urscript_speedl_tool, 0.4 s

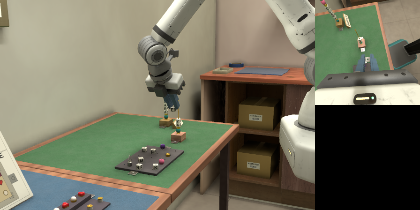R 47 275 1228, 28 83 49, 86 1 -51, 14. Base. Camera 430, 0 22 98, 100 2 0

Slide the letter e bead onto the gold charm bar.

speedl(in_tool([0.193, -0.064, 0.057, 0.08, -0.01, -0.13]), a=5)
rq_move(228)
set_base([0.000, 0.000, 0.000])
